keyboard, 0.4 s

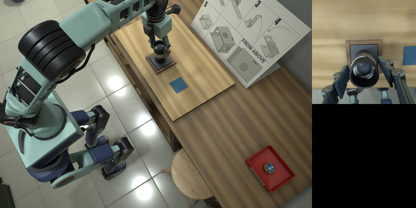R -44 697 519, 0 100 1, 70 0 -71, 67. Base. Camera 811, -8 93 36, 100 8 0

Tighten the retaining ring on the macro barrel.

> x48
